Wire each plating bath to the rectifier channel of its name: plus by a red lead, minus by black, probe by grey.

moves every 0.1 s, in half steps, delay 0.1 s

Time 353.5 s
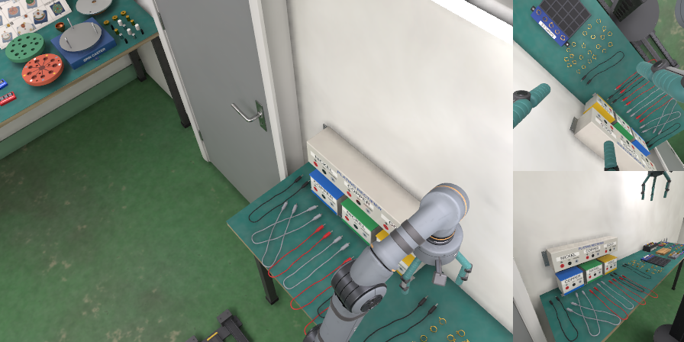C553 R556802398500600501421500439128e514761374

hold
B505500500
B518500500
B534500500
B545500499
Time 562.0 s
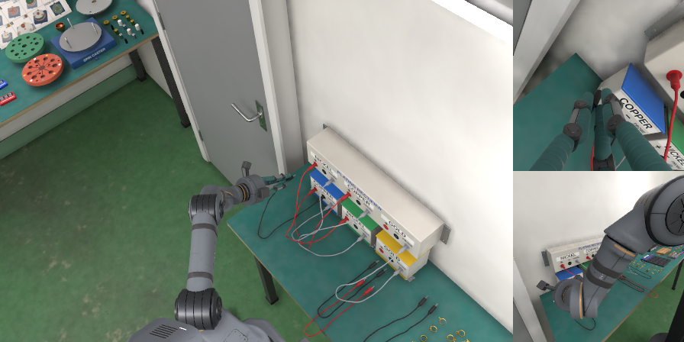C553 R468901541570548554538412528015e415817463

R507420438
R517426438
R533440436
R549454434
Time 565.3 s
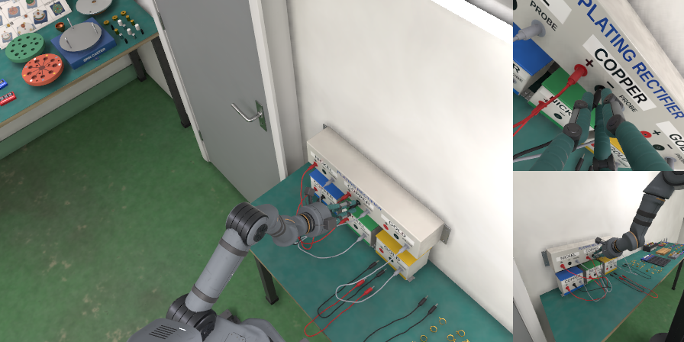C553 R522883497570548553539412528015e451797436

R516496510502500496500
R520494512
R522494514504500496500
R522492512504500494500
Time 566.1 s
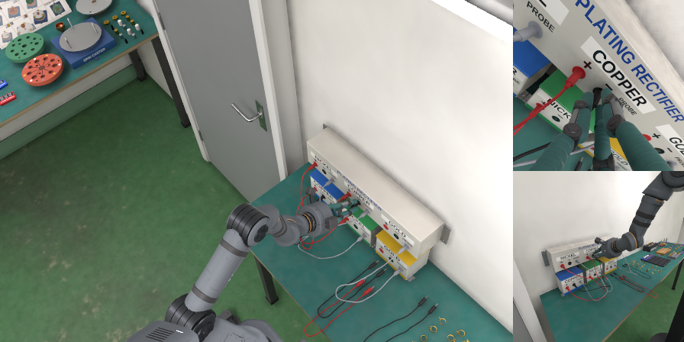C553 R523883498571547553538412528015e452797436

hold
hold
hold
hold
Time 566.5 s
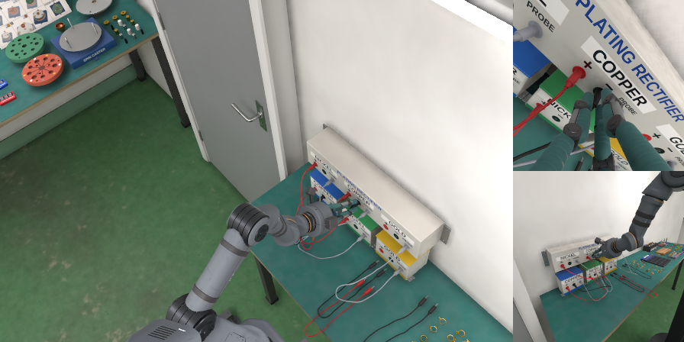C553 R523884498571547553538412528015e452798437

R502502502
R500502500
hold
hold
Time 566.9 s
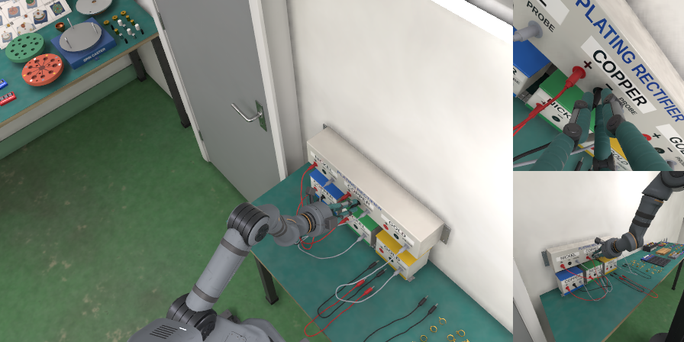C553 R523884498571547553538412528015e451798436

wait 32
R500502500
hold
hold
hold
hold
hold
hold
hold
hold
hold
hold
hold
R500502500500500502510
hold
hold
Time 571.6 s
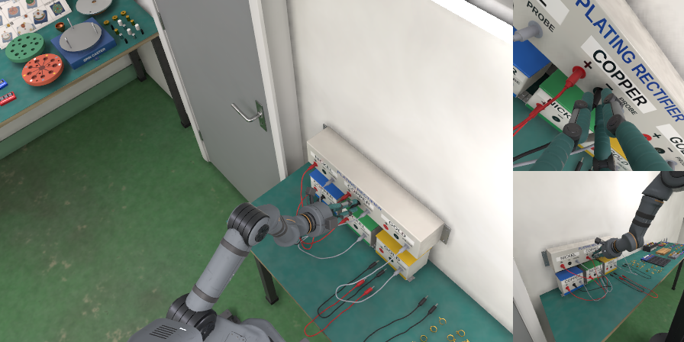C553 R522884498570547553538412528019e452798436

hold
R500496500
R494486492
R488474484498500500500
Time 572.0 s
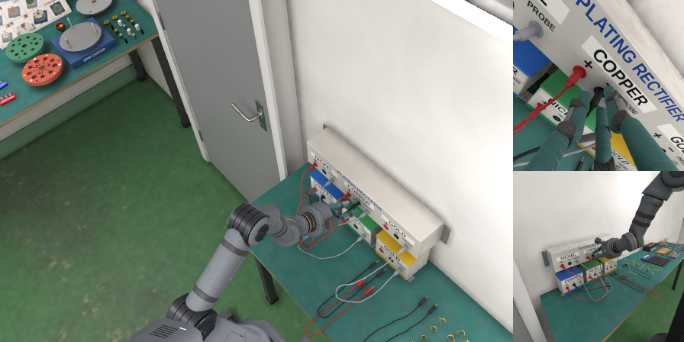C553 R522884498570547553538412528025e451798436

R484466470
R486468454
R497486438
R507506426
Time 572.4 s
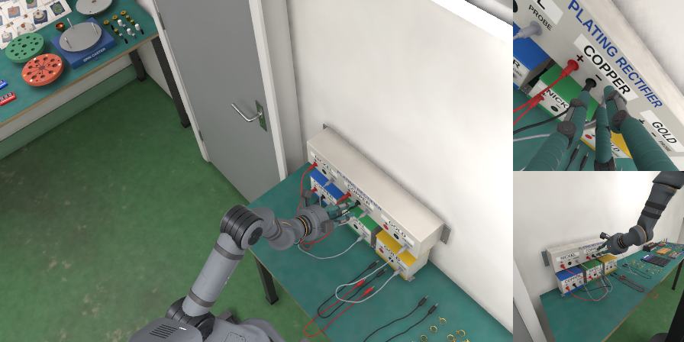C553 R519877488570548553538412528025e449790428

R515532426
R517552436
R514576454
R510590472e552572516
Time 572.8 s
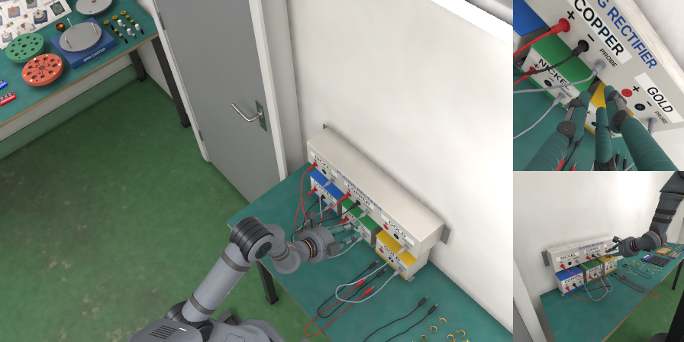C553 R523888474570548553538412528025e457797423

R506598482e550582524
R506602486
R506598480500504502500
R510586472
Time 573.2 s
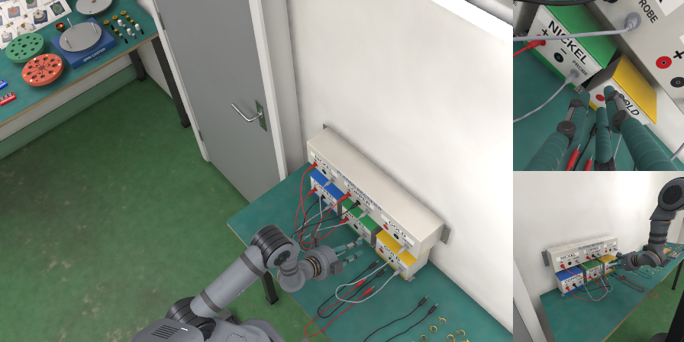C553 R524910470571548552539412528025e466816426

R516576468500504500500
R522564470e542560490
R520548484
R516534498
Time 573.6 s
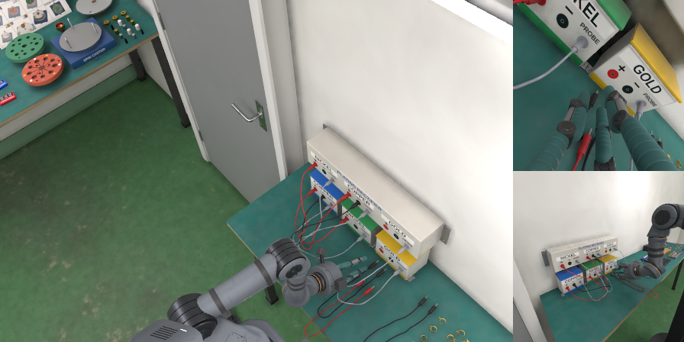C553 R528924464572548551539412527025e473830425

R508516502
R502504500
hold
hold
R510502504
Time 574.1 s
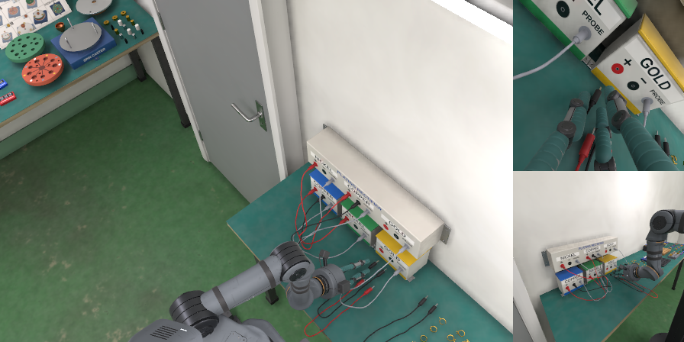C553 R529926464572548551539412527025e474832425

R520506508
R524512508
R522516508
R512516506
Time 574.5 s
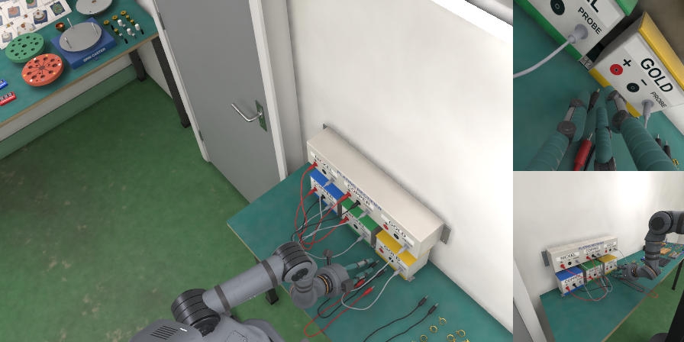C553 R534928466572548551539412527025e476834426

R504516500500500500496
R500512500
R500506500500500500475
R502504502
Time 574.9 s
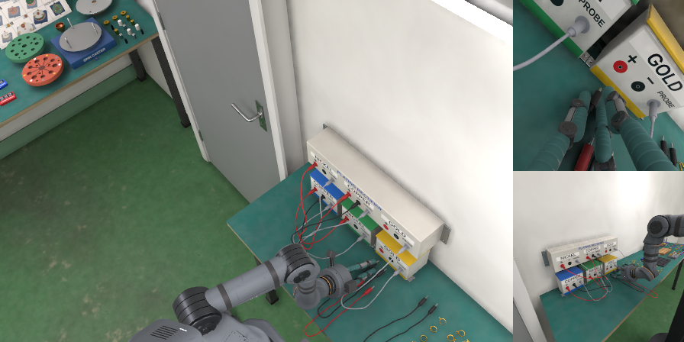C553 R535931466572548551539412527019e477837426

hold
R502502502
hold
hold
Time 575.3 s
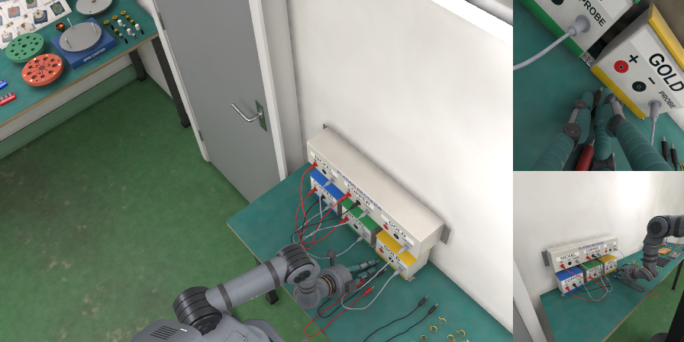C553 R535931466572548551539412527015e477837426

hold
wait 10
R500498500
R494486500
R484470502
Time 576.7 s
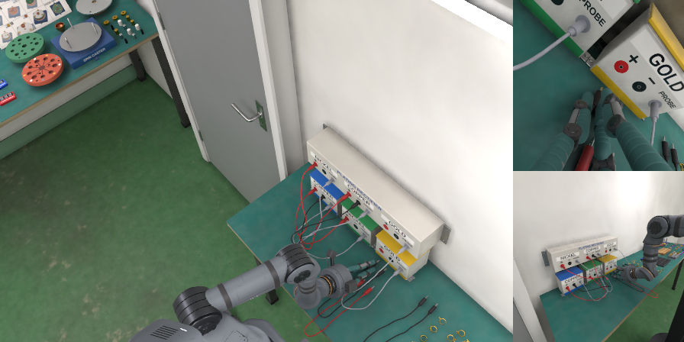C553 R534930466572548551539412527015e477836426

R468460510500498500500
R454456518
R452448530500498500500
R458444538500496500500
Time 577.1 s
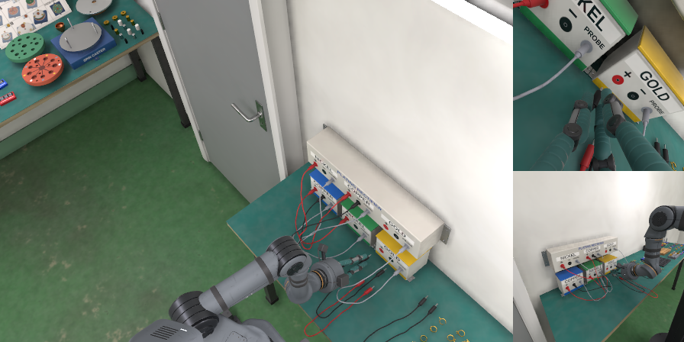C553 R526920470571548552539412528015e470826429

R464452546
R468468556
R469494562
R471516560
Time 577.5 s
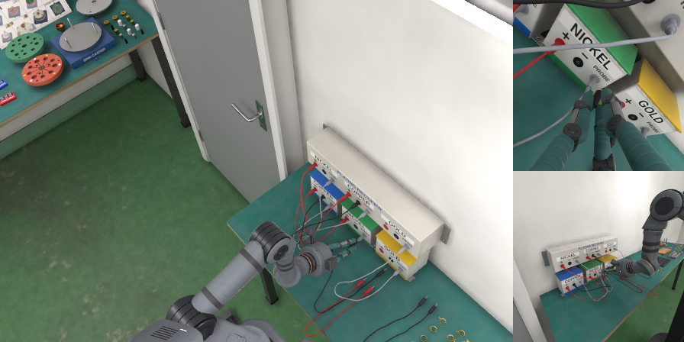C553 R518913482570549552539413528015e460819436

R476528552
R486530542
R500524532
R508514522
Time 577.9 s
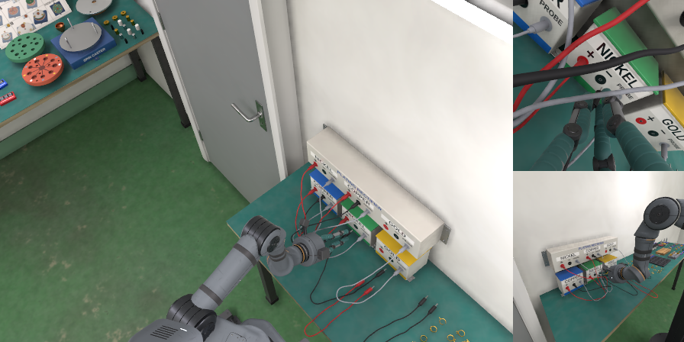C553 R515919492570548552539412528015e456826443

R508506510
hold
hold
hold
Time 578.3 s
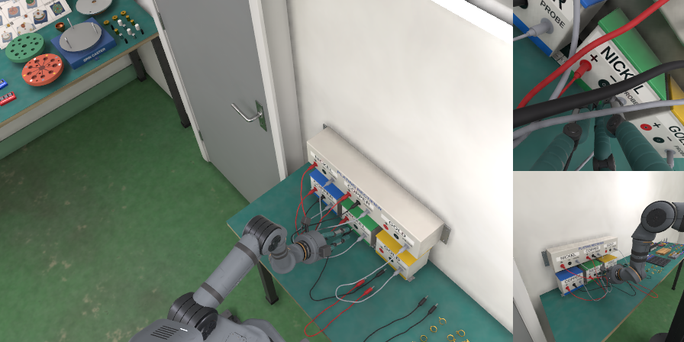C553 R516920493570548553539412528015e456827444

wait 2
R502500500
R504502502
R508502506
R508502506500500498500
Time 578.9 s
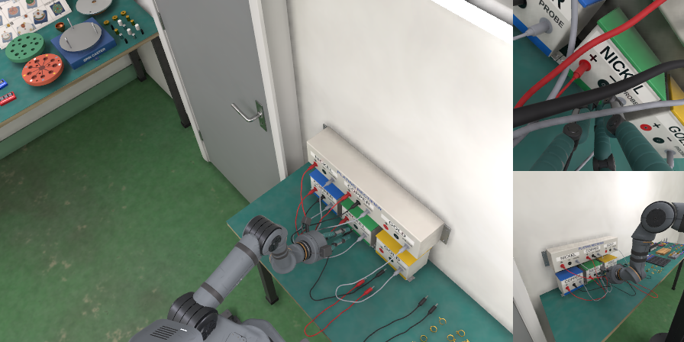C553 R517920494570548553539412528015e457827444

R506500504
R504500504
R504500504
R504500504
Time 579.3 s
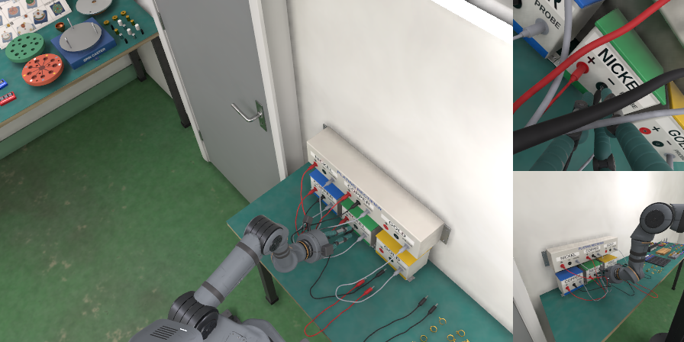C553 R518920494571548552538412528015e457828444

R504500504
hold
hold
hold
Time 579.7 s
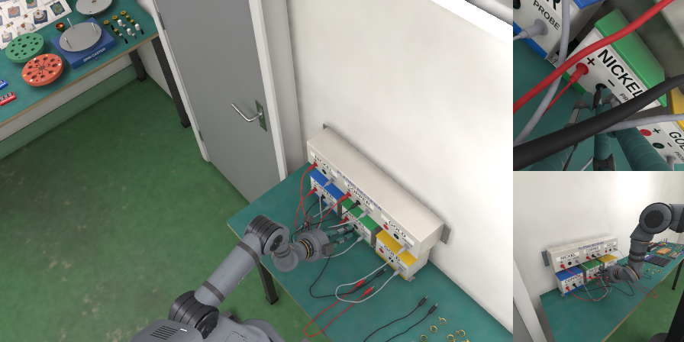C553 R519920495570548553538412528015e458828445

R504500502
R508498506502500500500
R510498508
R512496508502500498500
R514496508
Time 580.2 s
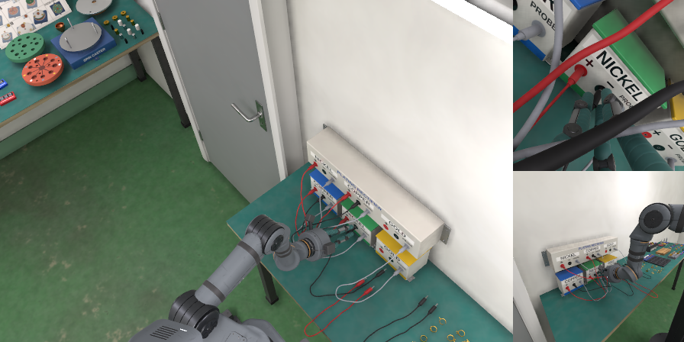C553 R520920496570548553539412528015e458828445

R516494510502500496500
R518494512504500496500
R522494514
R520492512504500494500
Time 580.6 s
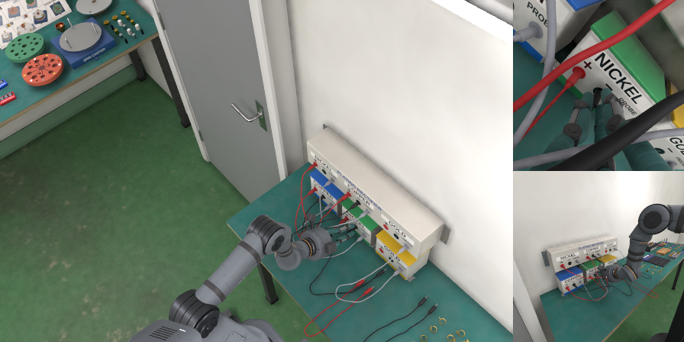C553 R521920496570547553538412528015e459828445

R524490514
R528490518
R532488520506500494500
R504504502500500500500
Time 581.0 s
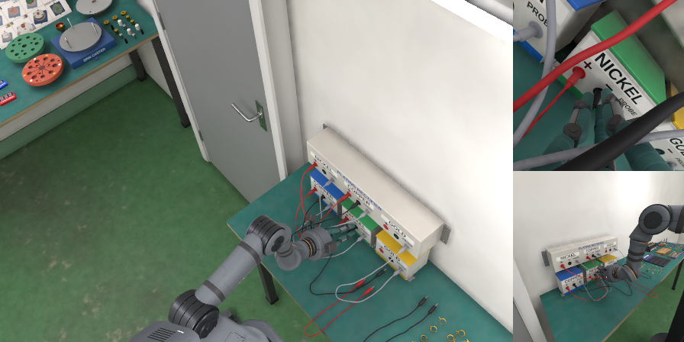C553 R521920496570547553538412528015e459829445

hold
hold
R504502502
hold
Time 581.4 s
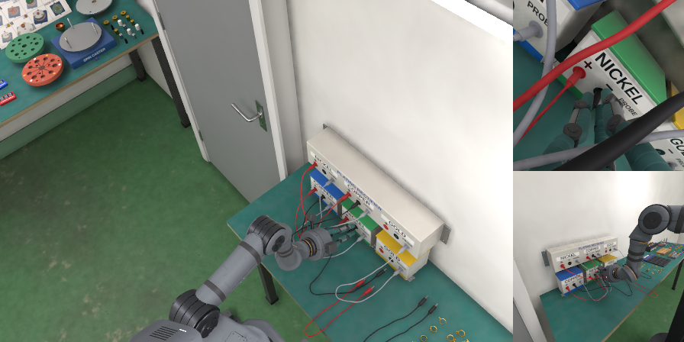C553 R521921496570547553538412528015e459829445

hold
R502502500
R500502498
R498502498
hold
